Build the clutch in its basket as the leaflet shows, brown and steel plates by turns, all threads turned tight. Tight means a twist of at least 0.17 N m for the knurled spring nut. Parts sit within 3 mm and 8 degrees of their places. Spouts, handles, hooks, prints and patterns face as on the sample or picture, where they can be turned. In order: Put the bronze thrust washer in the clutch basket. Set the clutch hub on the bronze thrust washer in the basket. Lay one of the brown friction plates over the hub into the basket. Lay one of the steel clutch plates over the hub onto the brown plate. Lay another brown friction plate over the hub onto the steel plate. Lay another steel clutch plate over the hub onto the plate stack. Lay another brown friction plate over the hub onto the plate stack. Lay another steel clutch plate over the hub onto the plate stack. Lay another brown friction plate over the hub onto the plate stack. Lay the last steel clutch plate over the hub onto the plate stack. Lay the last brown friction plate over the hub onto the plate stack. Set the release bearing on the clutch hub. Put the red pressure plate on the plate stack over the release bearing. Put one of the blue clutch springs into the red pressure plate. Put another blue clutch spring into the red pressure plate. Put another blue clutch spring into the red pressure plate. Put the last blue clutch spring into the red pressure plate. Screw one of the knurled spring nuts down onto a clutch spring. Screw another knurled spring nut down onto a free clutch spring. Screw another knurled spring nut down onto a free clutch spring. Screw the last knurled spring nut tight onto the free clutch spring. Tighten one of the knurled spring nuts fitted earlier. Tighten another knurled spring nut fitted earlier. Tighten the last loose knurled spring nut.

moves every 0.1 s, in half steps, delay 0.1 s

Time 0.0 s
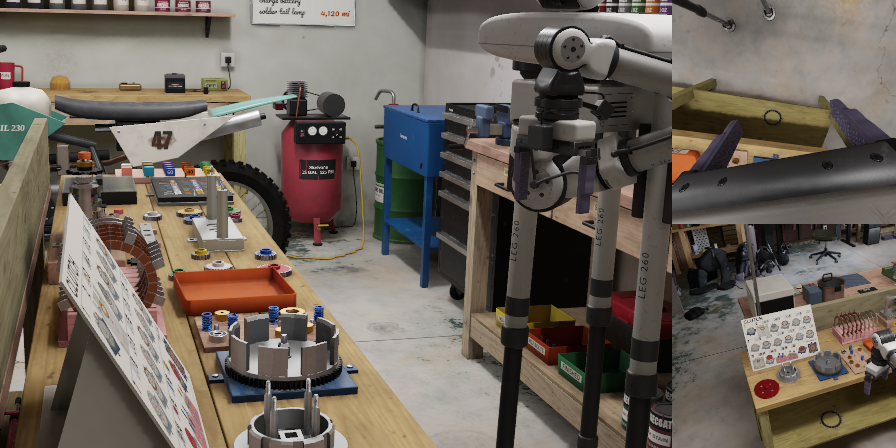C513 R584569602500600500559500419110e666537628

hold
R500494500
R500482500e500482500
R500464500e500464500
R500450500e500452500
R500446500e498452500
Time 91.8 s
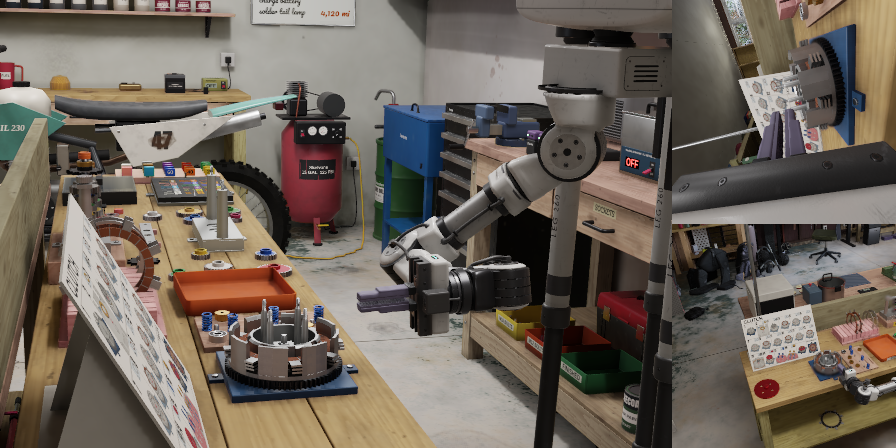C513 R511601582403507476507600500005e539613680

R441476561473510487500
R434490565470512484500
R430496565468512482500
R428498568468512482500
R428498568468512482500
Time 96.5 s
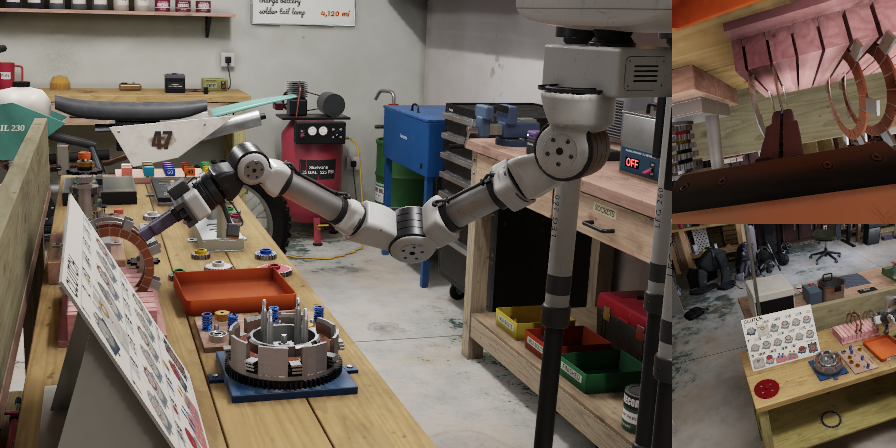C513 R416600658420556480524500403001e540604700

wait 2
R500492500
R500482500
R502462502
R509446502e491474514
R528440507499500504500
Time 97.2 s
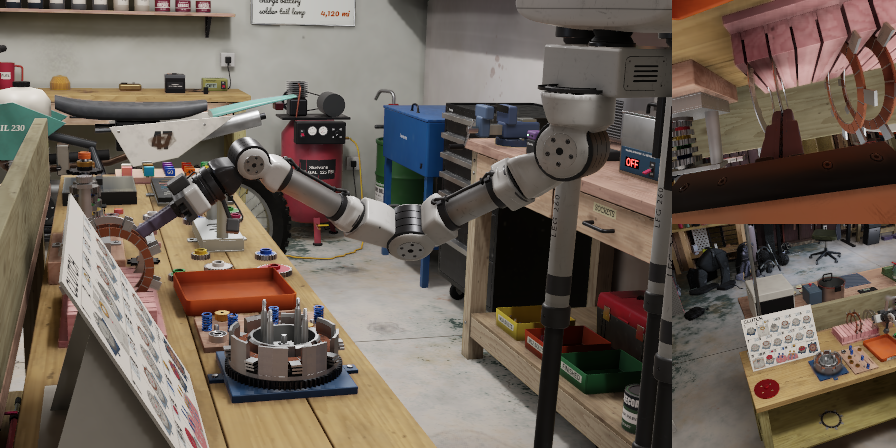C513 R416597658420556480524500403001e539602701

R549446512500498510500
R578464521499498515500
R597478525499498516500
R608486527499498516500e584568524
R607488525501498516500e587566517
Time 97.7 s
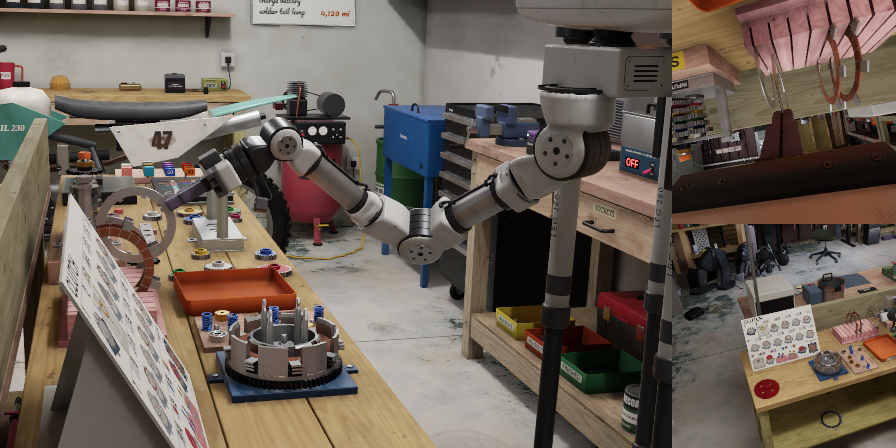C513 R431585661416549479525501403001e547608706

R601490516504496518500e581560506
R591494498509494516500
R573498469517492515500
R558504443528490515500
R548508425533488514500
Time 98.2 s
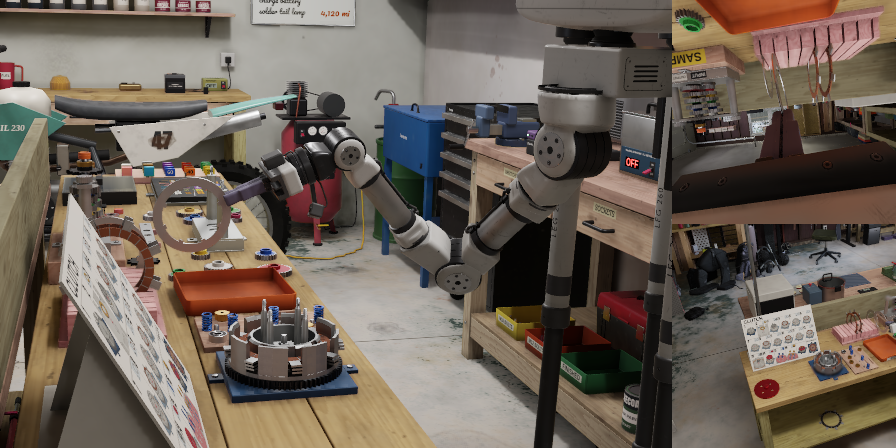C513 R455583663410538478528511405001e566622707

R543508420535488513500e505512485
R540506418535488513500e498504488
R540508418535488513500e494502489
R540508416535488511500
R540508416535488513500
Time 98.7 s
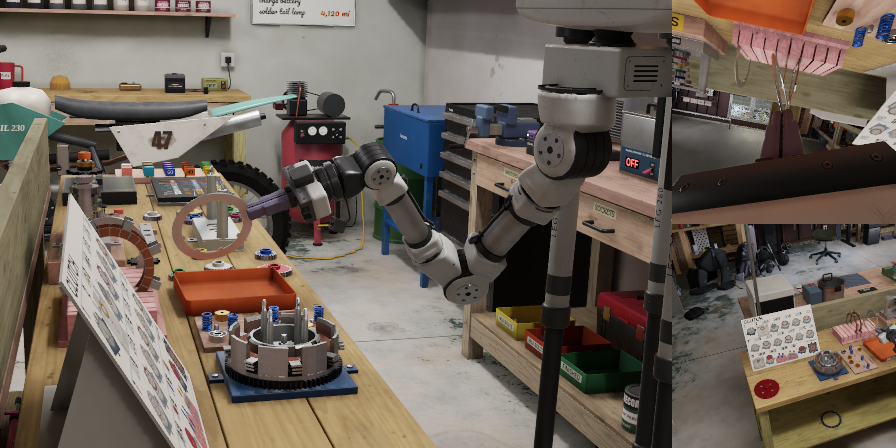C513 R466585643408534480534542416001e567625703

R540506418535488513500
R542508418535488513500e473490489
R540506418535488513500e465484489
R540508418535488513500e460482484
R540506416535488513500e455480479
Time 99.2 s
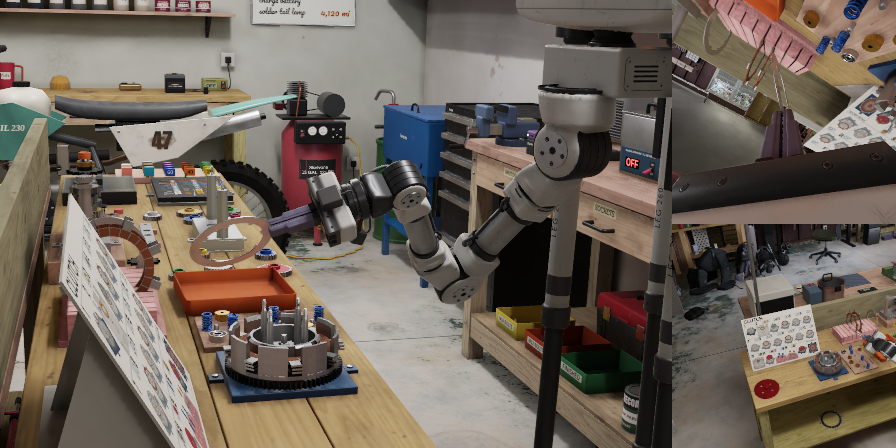C513 R476587622407530480535569437001e561624699

R542506416535488513500e452478473
R542506416535488513500e448476466
R542508416535488513500e447474460
R540506416535488513500e446472454
R540506418535488513500e446470448
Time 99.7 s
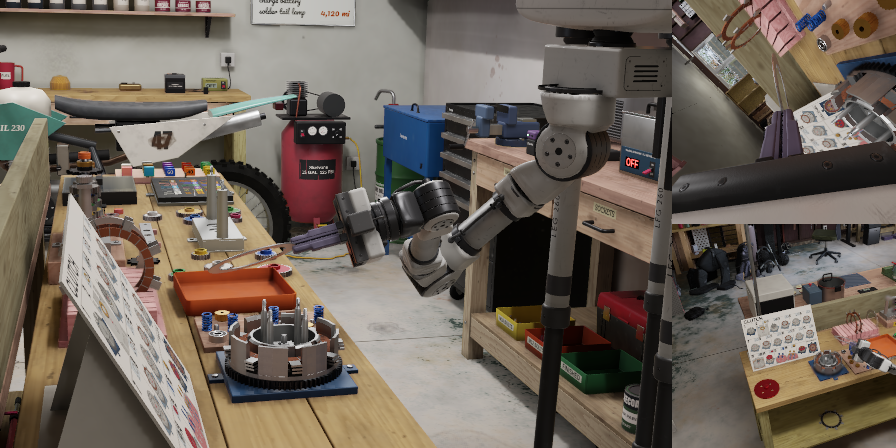C513 R487588601405525480531589466001e548618692

R540506416535488511500e447470441
R540508418533488512500
R536510427529488512500
R529514443524490509500
R517514464515494505500
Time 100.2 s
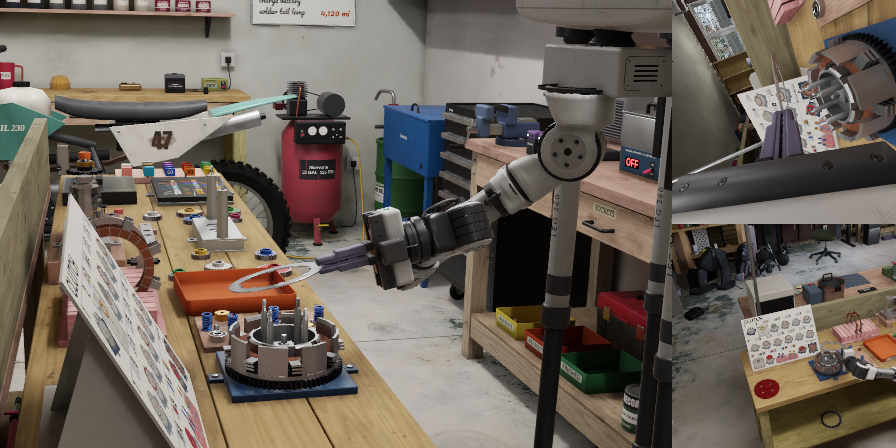C513 R497590581405522477523597497001e536611677

R507512484507498503500
R503508495
hold
hold
hold
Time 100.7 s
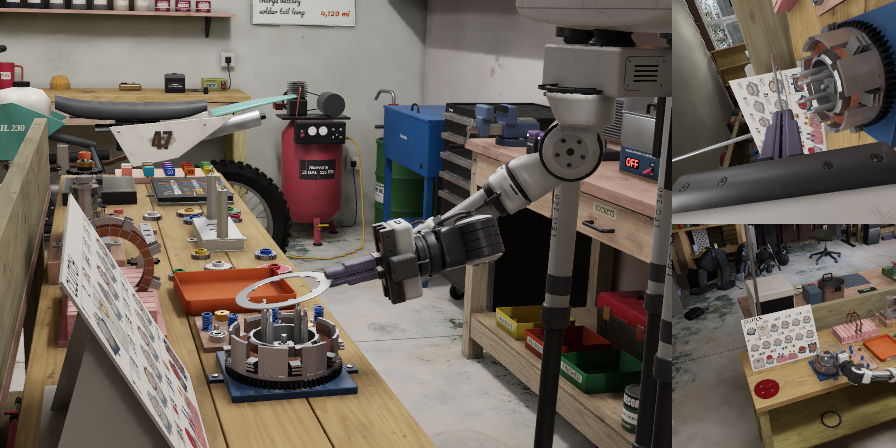C513 R500593576405521476521598504001e535610673

hold
R500506500
R500516500
R500532500
R500542500
R502544500e508508511
R500536500
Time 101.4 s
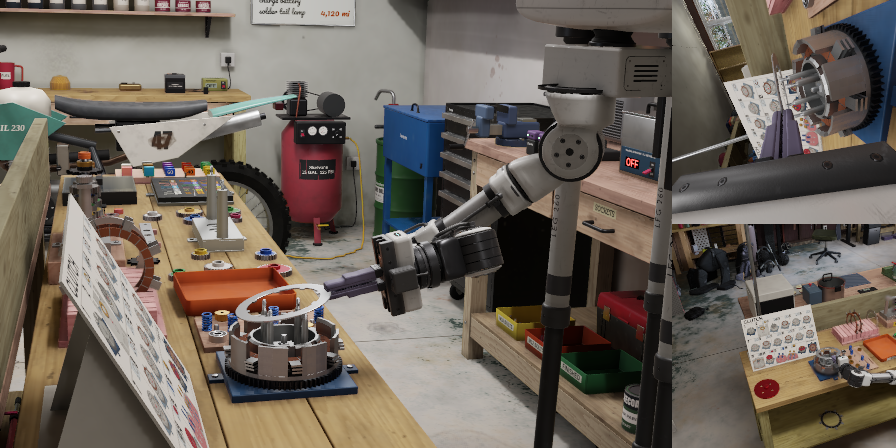C513 R500599576405521476521598504001e537612675

R500528500
R500524500
R500522500
R500522500
R500516500
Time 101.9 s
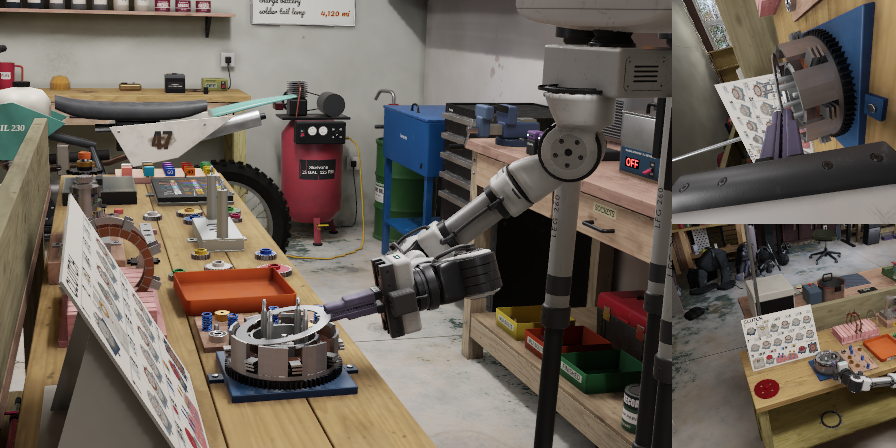C513 R500606576405521476521598504001e538614677

R500510500
hold
hold
R500500500
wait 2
R500500500500502500510
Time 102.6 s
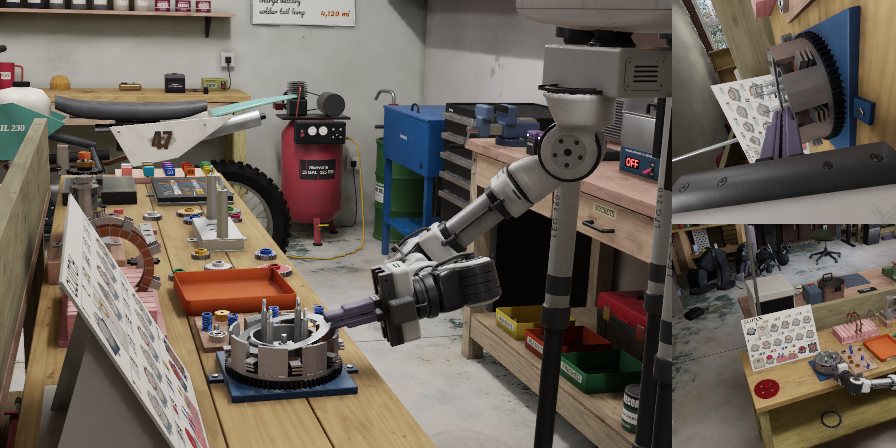C513 R500609576405521476521598504001e539615677

R500500500500502500506
hold
hold
hold
hold
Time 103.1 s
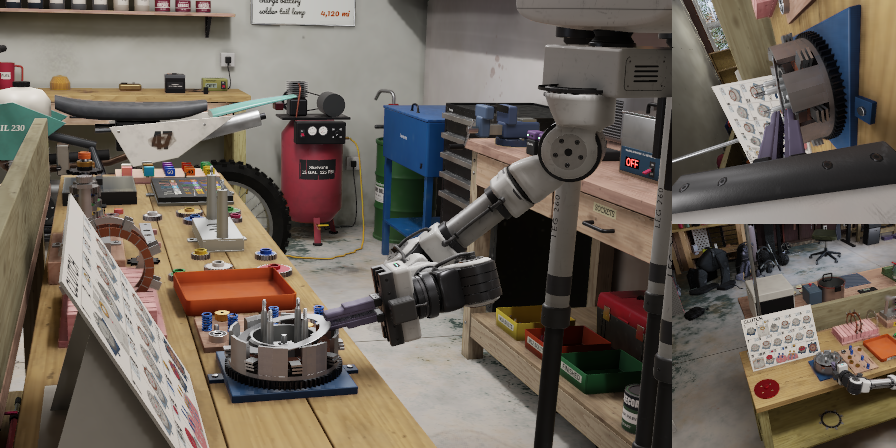C513 R500609576405521477520598504004e539615677

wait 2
R502502502
R507500503
R513500503
R517498505
R524492509
R528482517
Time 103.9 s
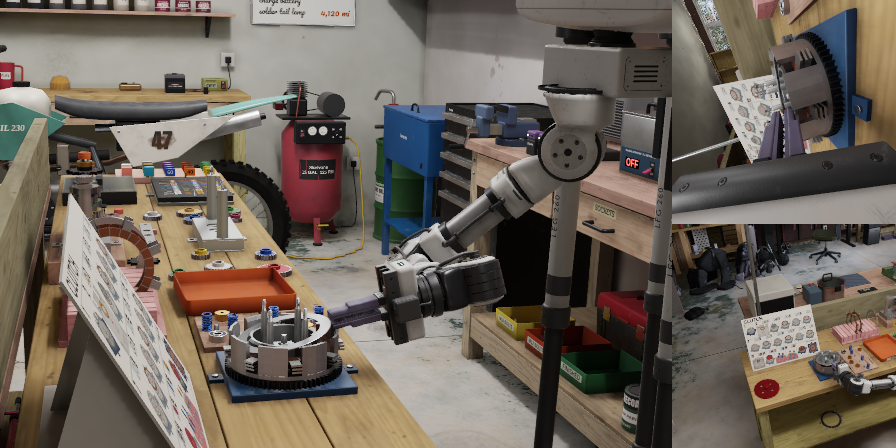C513 R502608576405521477520598504004e539615677

R520466529496500499500
R505456542491502498512
R479460547482506493500
R459472549474510491500
R446484548467512488500
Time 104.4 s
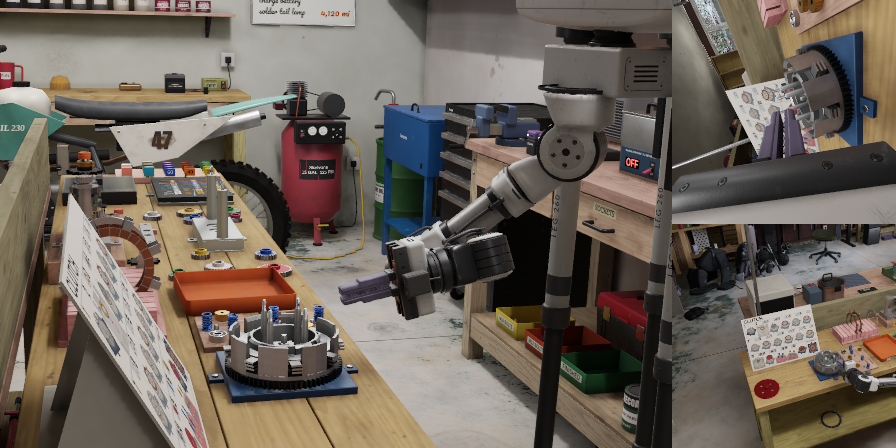C513 R504600584405522477523597498004e541615682

R444490546465512489500e531512541
R444494546465512487500e532512534
R442494547463512487500e533516530
R442494547463512487500
R442492547463512487500
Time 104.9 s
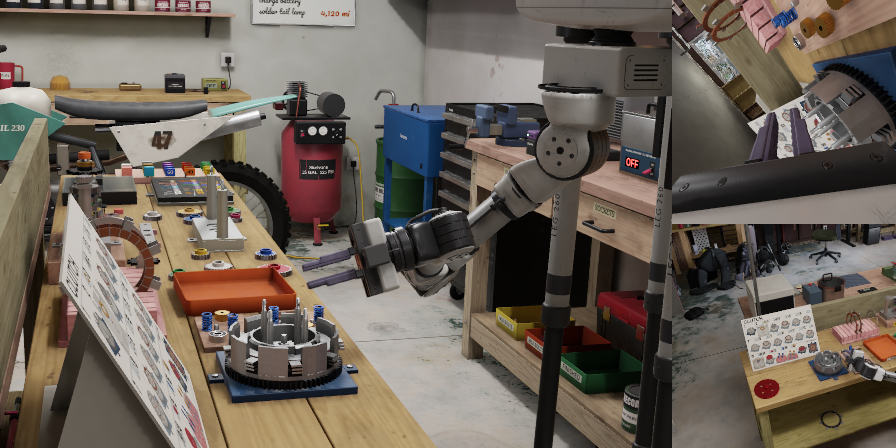C513 R490597596405525480531589466016e549619691

R444492546465512487500
R444494544465512489500
R444494544465512489500
R444492544463512487500
R444492546463512487500e509506502
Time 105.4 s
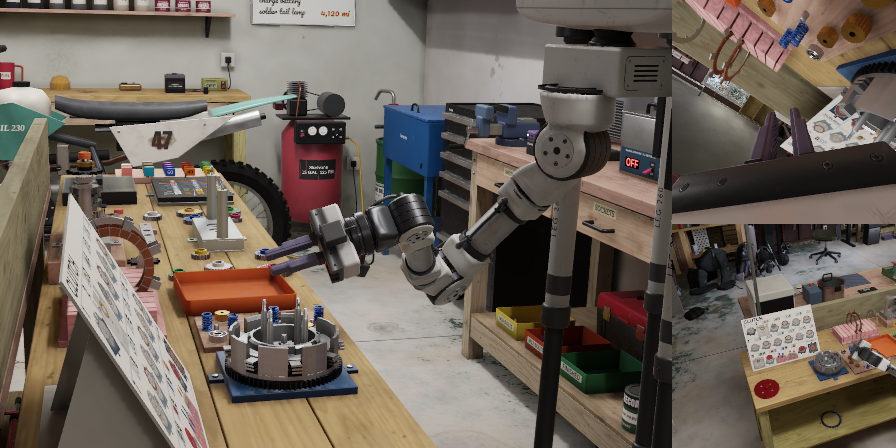C513 R476596608406530481535570437016e556623693

R444492546465512487500
R442492547465512487500
R444492544465510487500
R444494544465512489500
R444492544463512489500e492494502
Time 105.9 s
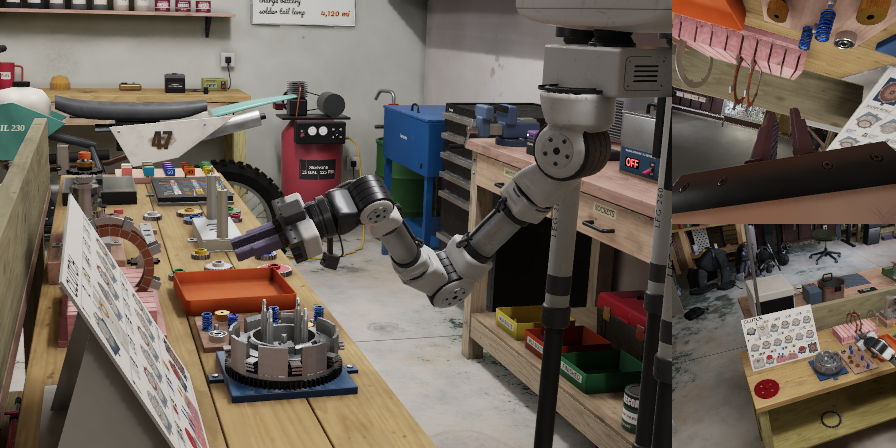C513 R461594619408535480534542416016e556624693

R443494542463512487500e488490502
R444492544465512487500e484486503
R443494540467510488500e484486501
R443498532472510491500e482486500
R444508518480506494500
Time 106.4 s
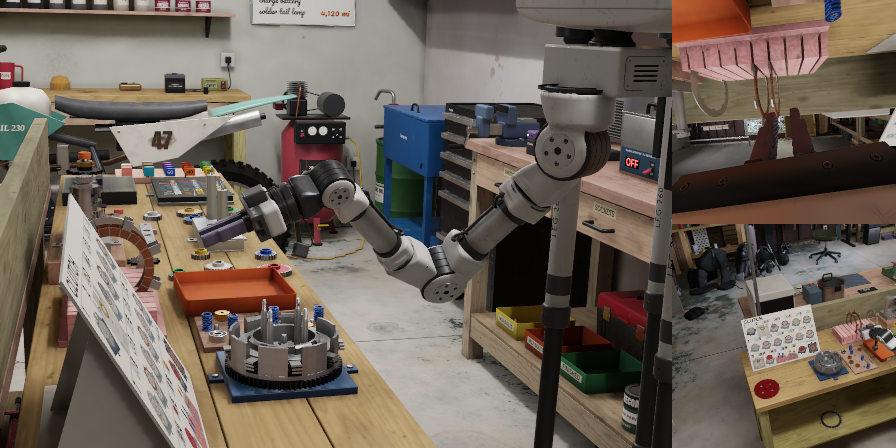C513 R446592630410538479527510404016e553621693

R448514505489504496500
R460512496
R474510495
R489504496
R496502499
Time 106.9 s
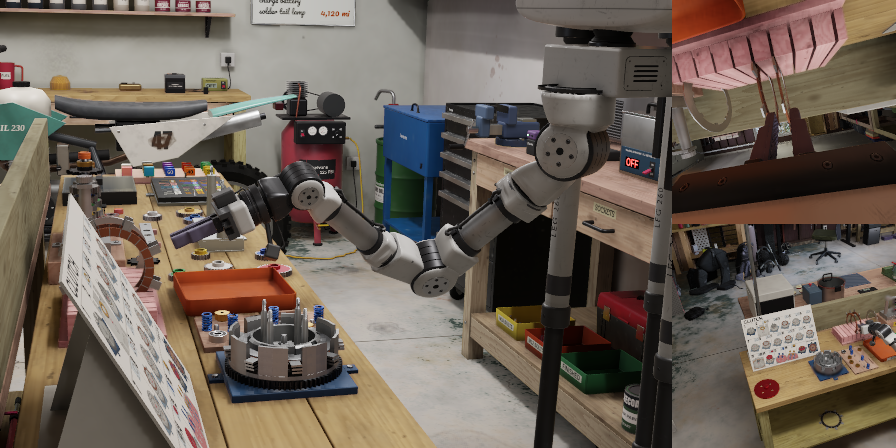C513 R435595631411539478524499403016e549618692

hold
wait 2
R498500500
R494502499
R487506497
R483508495
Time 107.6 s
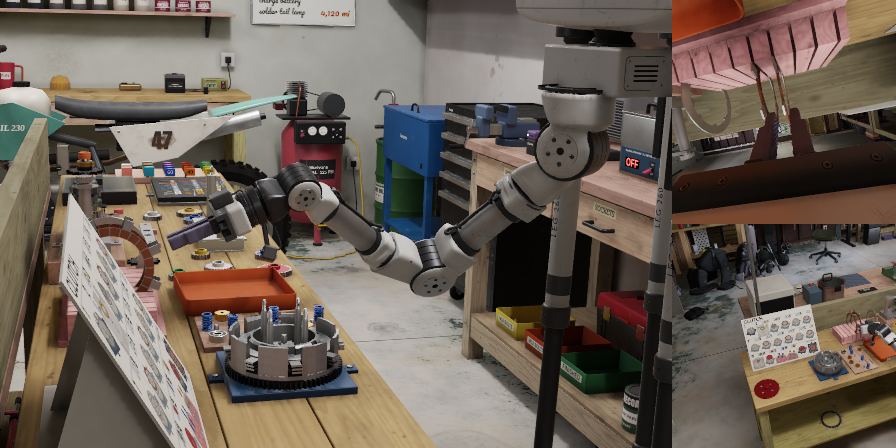C513 R434595631411539478524500403016e548618692

R481508496
R483508495
R485508497
R489506498
hold
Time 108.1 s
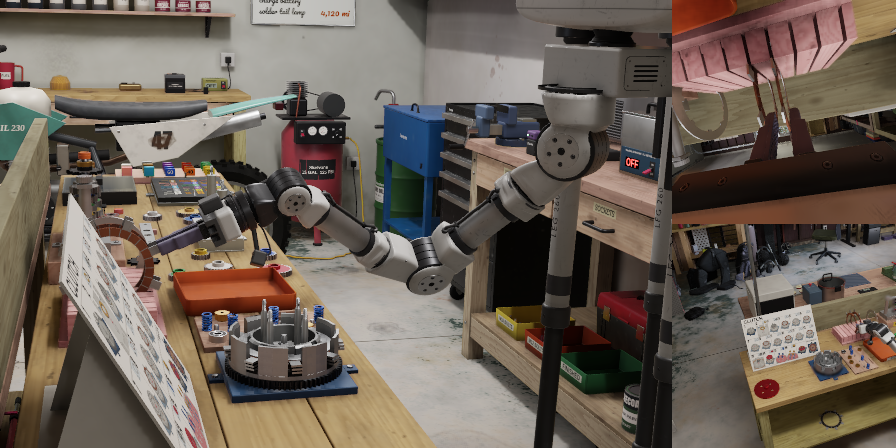C513 R430597630411539478524500403016e546617691

hold
R500500500500500500484
hold
hold
hold
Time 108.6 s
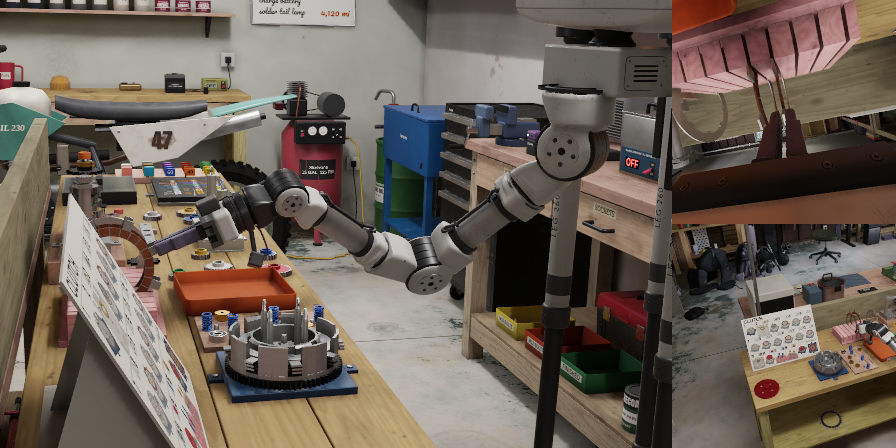C513 R429598630411539478524500403002e546617690

hold
hold
R502492500
R502482500
R500458500
R502440498500498502500e474468511
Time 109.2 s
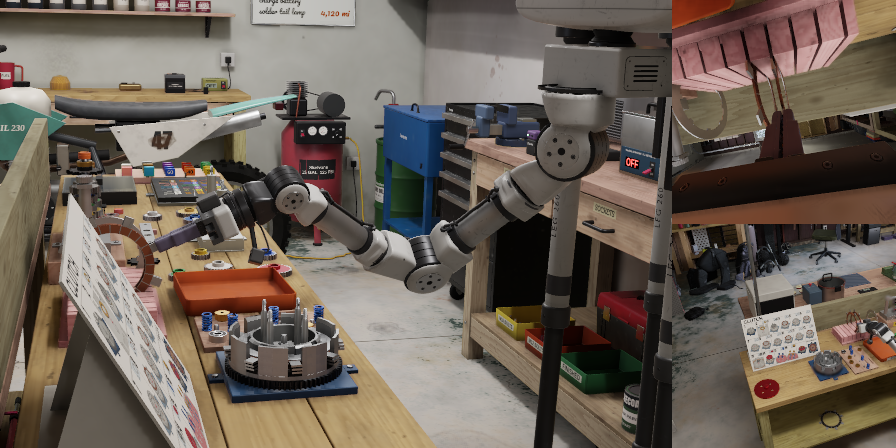C513 R429596630411539478524500403001e546616690

R511434492505498505500e474466513
R523446485511496506500
R541468471522494510500
R556490462529492514500
R563506457534492517500
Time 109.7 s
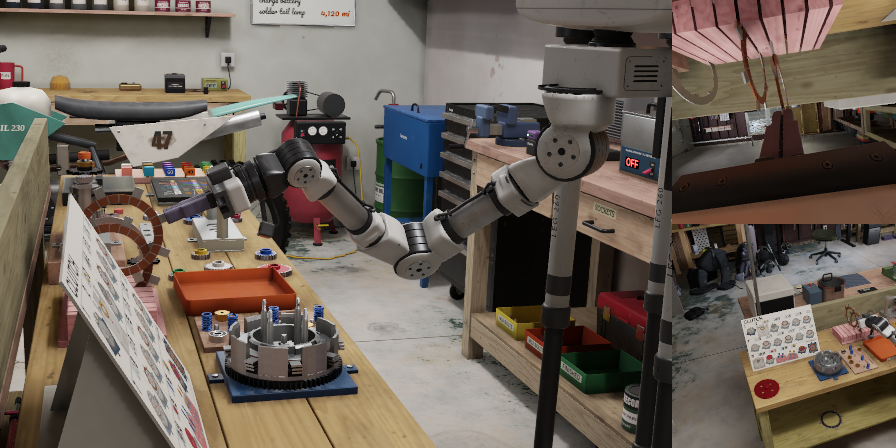C513 R435583626409537479527512404001e541610693

R564510454536492517500
R566512454536492517500e513512502
R566512454536492515500
R566510454536492515500
R566510452536490515500
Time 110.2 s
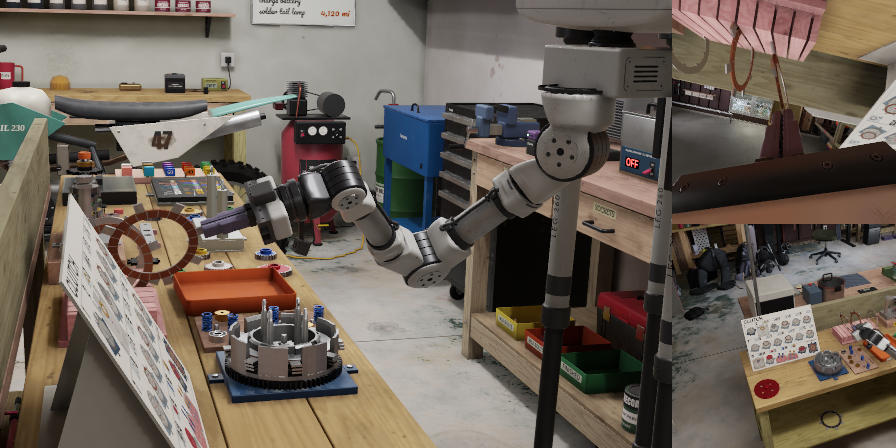C513 R452586615406530483529544415001e545615693

R566510452536490517500
R564510454538490517500e498498500
R566510454536492517500e492492500
R566510454536492517500
R568510451536490515500
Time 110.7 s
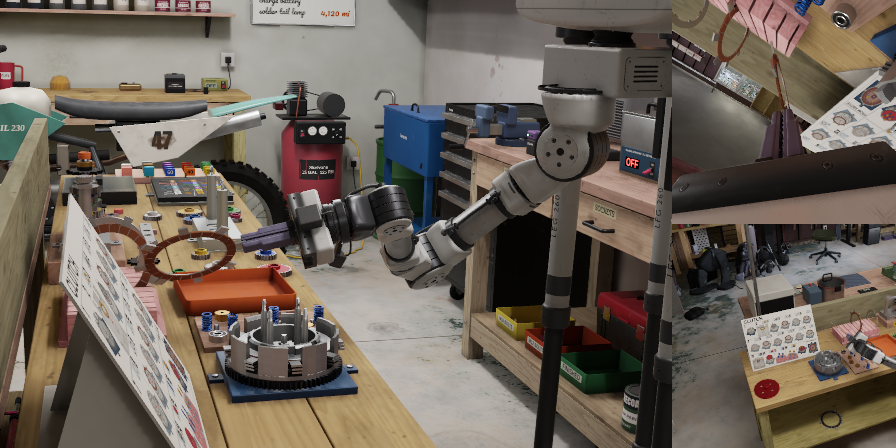C513 R469588603404521483527573437001e545615692

R566510452536490515500
R566510452536492515500
R566510452536492517500e475482479
R567510449536490517500e472478475
R566510452536490517500e472478471
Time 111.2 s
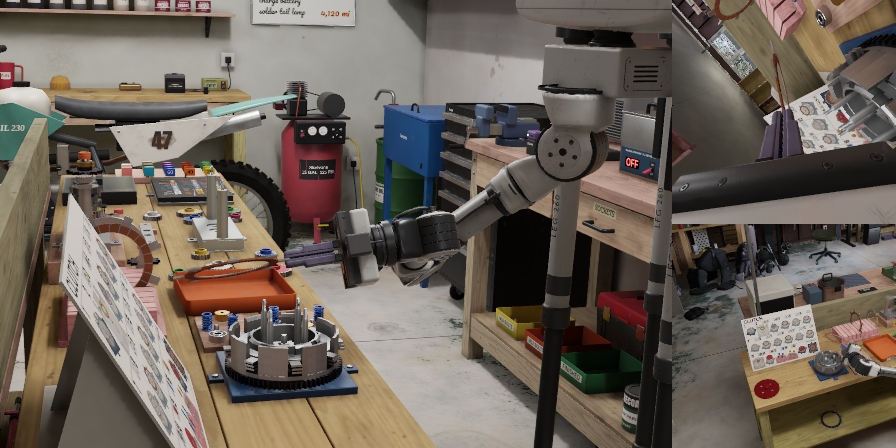C513 R486591591403513481519592465001e541612688

R566510452536492515500e470480463
R566512452536492515500
R559514457531492514500
R548516466525494511500
R528516478516496507500
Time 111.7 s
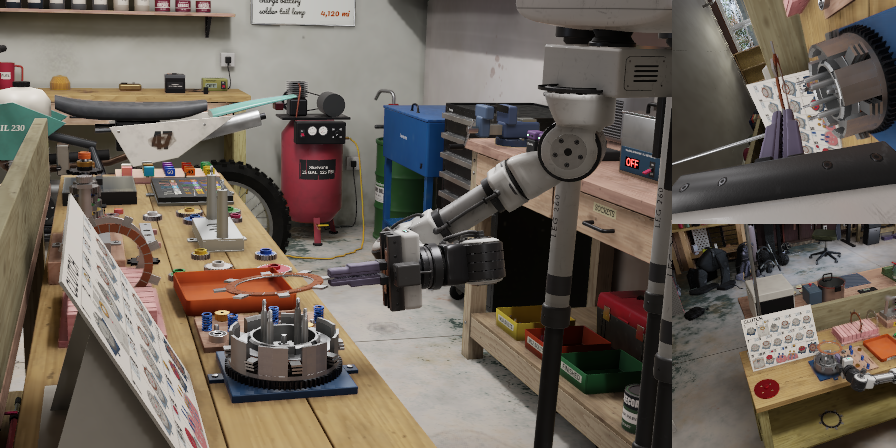C513 R502594579403507477508600495001e534608679

R514514489
R504508497502498502500
hold
hold
hold
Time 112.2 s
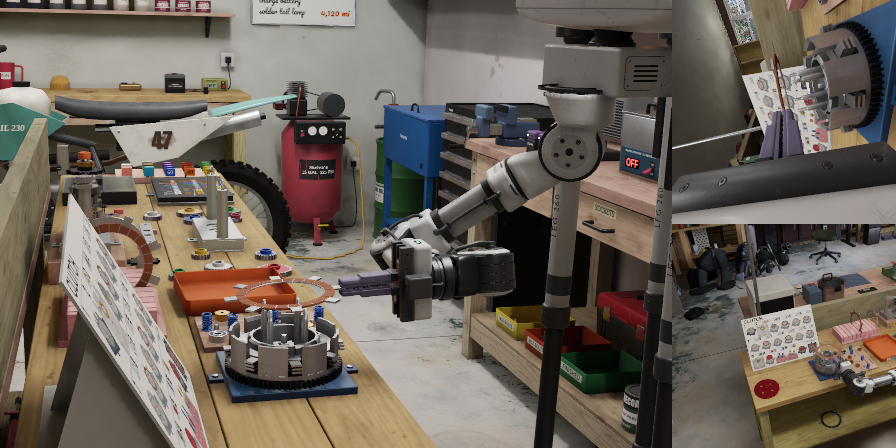C513 R505596577403506475506600501001e533607677

hold
R500508500
R498518500
R498532500
R498544502
R500546502
R500540500
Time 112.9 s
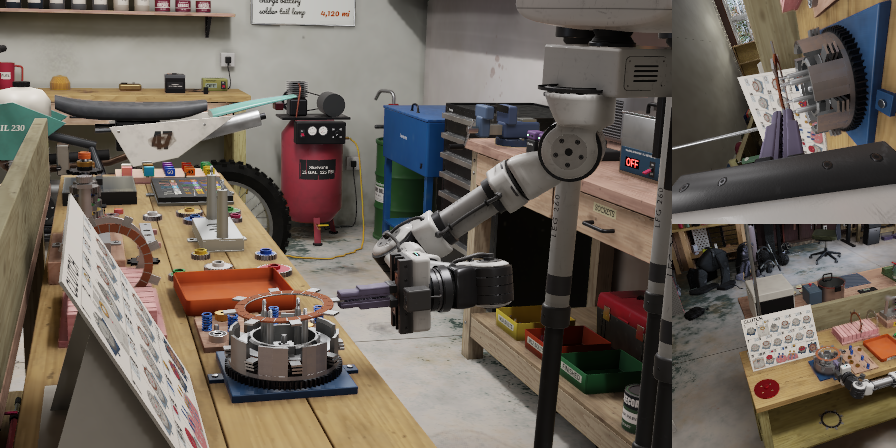C513 R504602577403506475506600501001e535609678

R500532500
R500526500
R500524500e500500500
R500520500
R500516500
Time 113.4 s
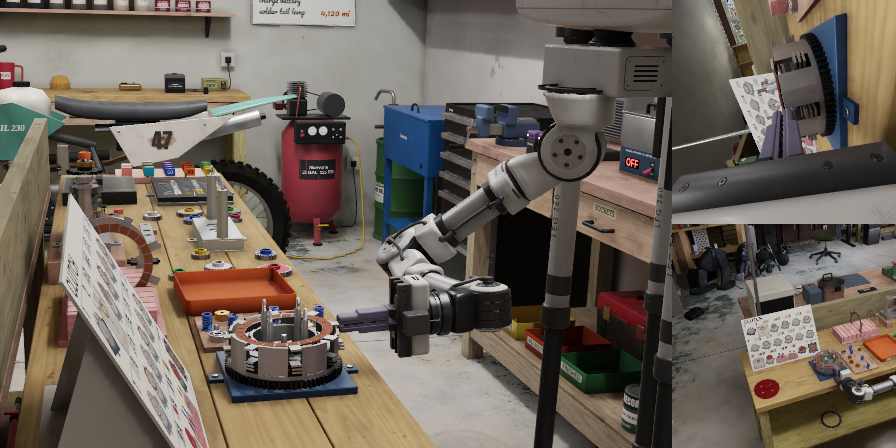C513 R504610577403506475506600501001e536611679

R500510500
hold
hold
hold
R500500500500502500510
R500500500500502500506
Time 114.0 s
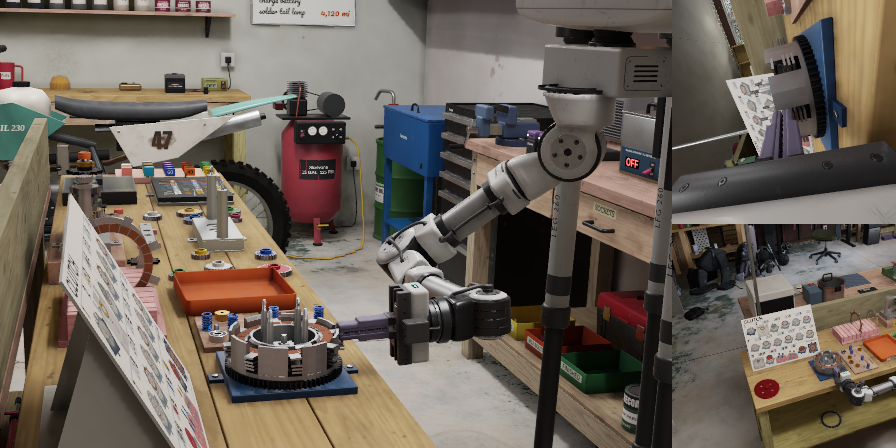C513 R504613577403506475506600501001e536611679

R500500500500500500500
hold
hold
hold
hold
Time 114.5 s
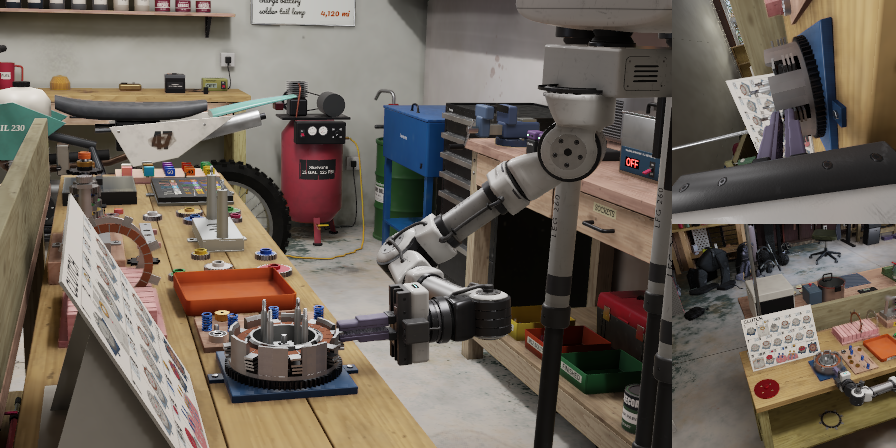C513 R504613577403506476506600501005e536611679

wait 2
R502500500
R507498503
R517498505
R526494509
R533476512
R530454516
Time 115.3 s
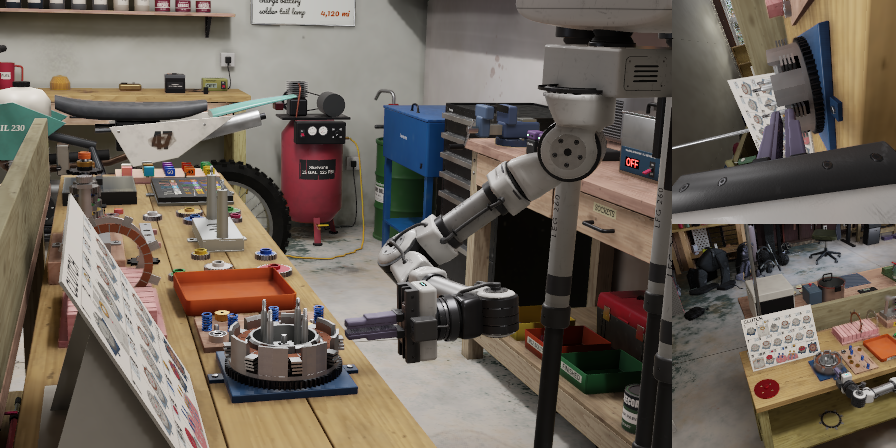C513 R508612579403506476506600501005e537612679

R515430523498502498500
R498420531495502497511
R474434544487504495500
R454458556480508490500
R438480566472512485500e525500564
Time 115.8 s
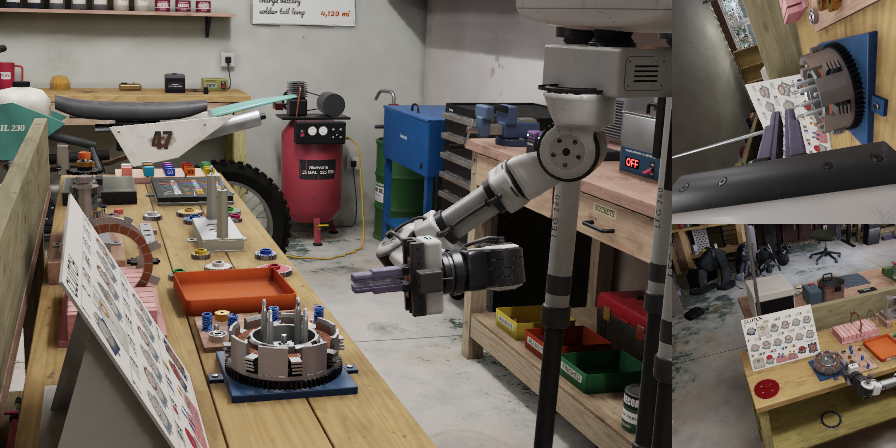C513 R508596587403508477509599495005e536609683

R433492571470512482500e534504568
R429498574468512482500e540508567
R429498574468512482500
R427498572468512482500
R429498572467512480500
